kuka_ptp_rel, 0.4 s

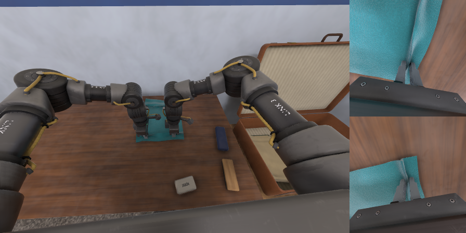R joints 93 3 -113 91 -67 3 90, 497 -38 136, 0 0 -100, -100 4 0, 11. L joints 92 15 -111 98 -69 -1 80, 501 119 136, 0 -1 -100, -100 4 0, 12. Torso joints 676. Base. Head -6 49. Camera 126 -8 710, 66 -7 -75, -10 -100 0

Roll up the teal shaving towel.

R: PTP_REL {A1 -0.02, A2 0.04, A3 0.03, A4 -0.05, A5 0.10, A6 -0.05, A7 -0.12}
R: GRIP(10.8)
L: PTP_REL {A1 0.00, A2 -0.13, A3 0.00, A4 0.04, A5 -0.09, A6 -0.14, A7 0.18}
L: GRIP(10.7)
